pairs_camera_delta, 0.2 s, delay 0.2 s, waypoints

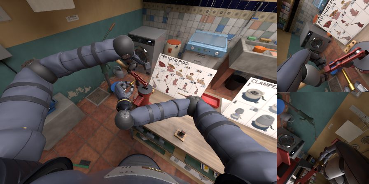R -46 -38 511, 49 -58 65, -87 -35 34, 10, tips 15 33 124, 24 58 125, 6 58 125, -10 43 56, -22 42 51. L -43 -122 539, -29 48 83, -50 66 -56, 12, tips 14 -33 124, 24 -60 125, 6 -60 125, -10 -43 56, -22 -41 51. Base. Head 5 50. Camera 644, 0 -64 -77

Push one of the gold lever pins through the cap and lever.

R: position x=+0 y=+0 z=-1 grip=-10 thumb thumb_x=+0 thumb_y=+10 thumb_z=-3 index index_x=-2 index_y=-5 index_z=-2 middle middle_x=+0 middle_y=-6 middle_z=-3 ring ring_x=+0 ring_y=+0 ring_z=+0 little little_x=+1 little_y=-1 little_z=+1 | L: position x=-3 y=+3 z=+5 rotation rx=+0.0 ry=+0.6 rz=+0.1 grip=-12 thumb thumb_x=+3 thumb_y=-23 thumb_z=-8 index index_x=-2 index_y=+11 index_z=-4 middle middle_x=+0 middle_y=+10 middle_z=-4 ring ring_x=+0 ring_y=+0 ring_z=+0 little little_x=+1 little_y=+0 little_z=+0 | base forward=+0 left=+0 turn_left=+0.0 | head pan=+0.1 tilt=+0.0
